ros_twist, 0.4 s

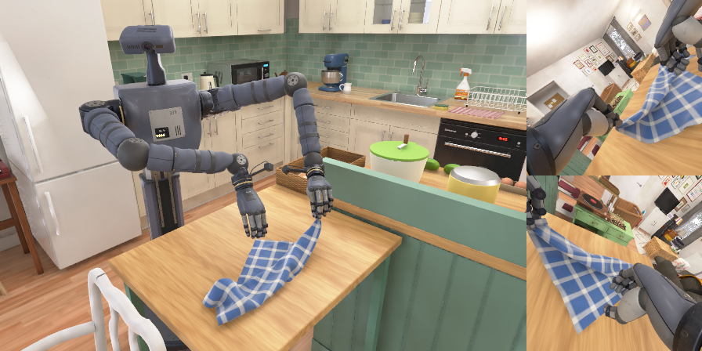R 573 118 81, 7 4 -100, 98 -17 6, 31, tips 15 24 124, 21 70 125, 4 70 125, -12 70 121, -27 72 109. L 629 302 109, 49 -26 -84, -69 48 -55, 0, tips 9 -51 121, 20 -41 122, 4 -56 128, -13 -47 121, -28 -49 109. Base. Camera 1395 -363 679, -78 48 -40, 53 85 -2

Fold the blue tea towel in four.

right_twist: {linear: {x: -0.047, y: 0.043, z: -0.062}, angular: {x: 0.03, y: 0.12, z: -0.15}}
right_gripper: {position: 0.031}
right_thumb: {thumb_x: 0.000, thumb_y: 0.000, thumb_z: 0.000}
right_index: {index_x: 0.000, index_y: 0.000, index_z: 0.000}
right_middle: {middle_x: 0.000, middle_y: 0.000, middle_z: 0.000}
right_ring: {ring_x: 0.000, ring_y: 0.000, ring_z: 0.000}
right_little: {little_x: 0.000, little_y: 0.000, little_z: 0.000}
left_twist: {linear: {x: 0.001, y: 0.000, z: 0.001}, angular: {x: 0.00, y: 0.02, z: -0.08}}
left_gripper: {position: 0.000}
left_thumb: {thumb_x: 0.000, thumb_y: 0.000, thumb_z: 0.000}
left_index: {index_x: 0.000, index_y: 0.000, index_z: 0.000}
left_middle: {middle_x: 0.000, middle_y: 0.000, middle_z: 0.000}
left_ring: {ring_x: 0.000, ring_y: 0.000, ring_z: 0.000}
left_little: {little_x: 0.000, little_y: 0.000, little_z: 0.000}
cmd_vel: {linear: {x: 0.000, y: 0.000}, angular: {z: 0.000}}
